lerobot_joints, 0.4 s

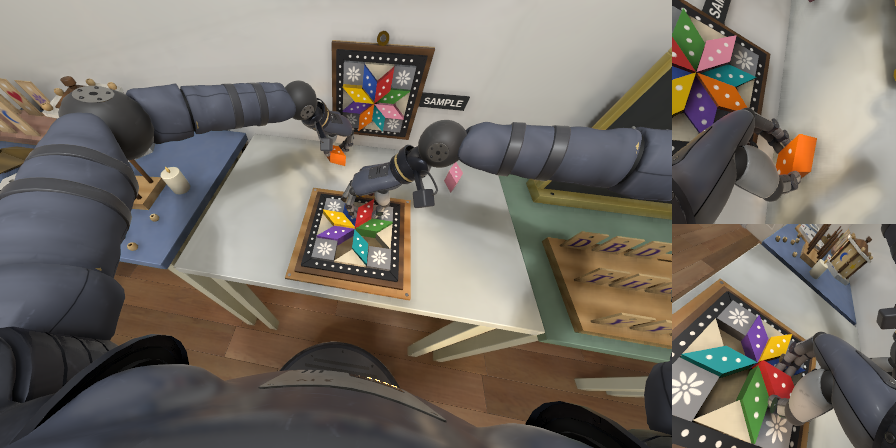R joints 96 34 -105 107 103 -42 -19, 459 -7 54, 0 1 -100, 9 100 1, 30, tips 15 23 124, 24 67 125, 6 68 125, -10 43 56, -22 42 51. L joints 92 28 -105 76 82 -38 -7, 688 93 40, 25 17 -96, -56 83 0, 30, tips 15 -22 124, 24 -67 126, 7 -68 125, -10 -41 65, -21 -39 59. Torso joints 591. Base. Camera 121 10 491, 56 8 -83, 14 -99 0
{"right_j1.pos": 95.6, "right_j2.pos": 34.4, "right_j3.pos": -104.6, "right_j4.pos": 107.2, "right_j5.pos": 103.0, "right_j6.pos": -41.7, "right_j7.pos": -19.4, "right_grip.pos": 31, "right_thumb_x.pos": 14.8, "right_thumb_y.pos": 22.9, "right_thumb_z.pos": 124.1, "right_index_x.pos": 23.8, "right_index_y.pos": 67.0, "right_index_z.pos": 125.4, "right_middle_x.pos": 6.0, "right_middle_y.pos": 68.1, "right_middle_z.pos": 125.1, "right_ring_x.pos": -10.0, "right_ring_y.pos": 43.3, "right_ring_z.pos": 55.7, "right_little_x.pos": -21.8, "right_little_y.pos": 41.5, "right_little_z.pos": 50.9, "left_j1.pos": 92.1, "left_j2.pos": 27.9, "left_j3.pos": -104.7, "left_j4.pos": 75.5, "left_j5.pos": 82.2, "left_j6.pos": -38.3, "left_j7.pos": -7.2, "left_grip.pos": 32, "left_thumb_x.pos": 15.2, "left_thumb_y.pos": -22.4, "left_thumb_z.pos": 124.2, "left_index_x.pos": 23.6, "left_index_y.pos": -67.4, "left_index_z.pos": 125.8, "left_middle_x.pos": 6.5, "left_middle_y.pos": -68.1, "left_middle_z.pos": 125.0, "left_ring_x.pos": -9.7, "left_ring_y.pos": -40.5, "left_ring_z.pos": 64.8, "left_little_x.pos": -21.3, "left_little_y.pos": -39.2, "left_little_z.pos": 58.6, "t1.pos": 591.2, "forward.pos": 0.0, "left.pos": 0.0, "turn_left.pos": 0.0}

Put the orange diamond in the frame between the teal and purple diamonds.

{"right_j1.pos": 95.3, "right_j2.pos": 34.5, "right_j3.pos": -104.5, "right_j4.pos": 106.8, "right_j5.pos": 103.3, "right_j6.pos": -41.8, "right_j7.pos": -20.2, "right_grip.pos": 16, "right_thumb_x.pos": 15.9, "right_thumb_y.pos": 35.8, "right_thumb_z.pos": 121.3, "right_index_x.pos": 22.8, "right_index_y.pos": 59.3, "right_index_z.pos": 123.5, "right_middle_x.pos": 6.3, "right_middle_y.pos": 63.0, "right_middle_z.pos": 123.8, "right_ring_x.pos": -10.2, "right_ring_y.pos": 43.5, "right_ring_z.pos": 55.5, "right_little_x.pos": -21.4, "right_little_y.pos": 41.5, "right_little_z.pos": 50.9, "left_j1.pos": 92.1, "left_j2.pos": 27.9, "left_j3.pos": -104.7, "left_j4.pos": 75.6, "left_j5.pos": 82.2, "left_j6.pos": -38.3, "left_j7.pos": -7.2, "left_grip.pos": 15, "left_thumb_x.pos": 15.9, "left_thumb_y.pos": -36.2, "left_thumb_z.pos": 121.4, "left_index_x.pos": 22.6, "left_index_y.pos": -59.4, "left_index_z.pos": 123.8, "left_middle_x.pos": 5.7, "left_middle_y.pos": -63.0, "left_middle_z.pos": 123.0, "left_ring_x.pos": -9.7, "left_ring_y.pos": -40.5, "left_ring_z.pos": 60.4, "left_little_x.pos": -20.2, "left_little_y.pos": -39.9, "left_little_z.pos": 54.4, "t1.pos": 591.2, "forward.pos": -0.1, "left.pos": 0.0, "turn_left.pos": 0.0}
